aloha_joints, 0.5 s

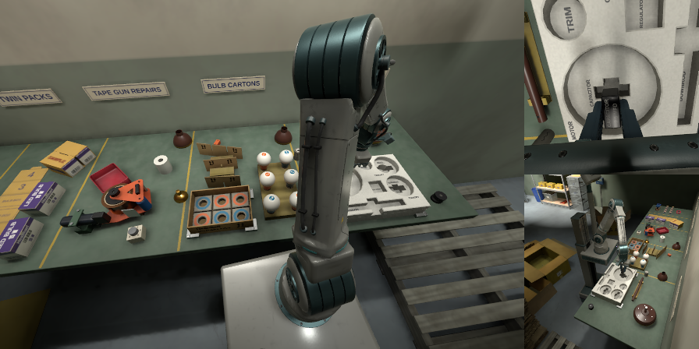R joints -3 24 -50 120 26 47 32, 383 -259 113, 1 1 -100, -100 10 -1, 21. Torso joints 514. Base. Camera -4 133 668, 60 -13 -79, -22 -98 0
[-0.051, 0.422, -0.876, 2.093, 0.458, 0.824, 0.566, 0.19, 0.514, 0.000, 0.000, 0.000]

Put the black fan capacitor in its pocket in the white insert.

[-0.027, 0.446, -0.852, 2.106, 0.485, 0.791, 0.537, 0.17, 0.513, 0.000, 0.000, 0.000]
